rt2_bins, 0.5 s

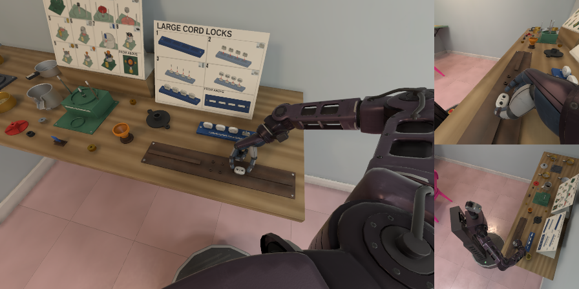R 350 -205 32, -52 38 -77, 60 80 0, 24, tips 12 14 105, 12 65 105, 6 36 62, -8 34 55, -18 33 50. Base. Head -22 54. Camera 118 -31 551, 54 -22 -81, -38 -93 0

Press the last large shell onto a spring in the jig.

0 128 128 122 128 128 128 194 129 132 128 129 123 128 128 128 128 128 128 128 128 128 128 128 128 128 128 128
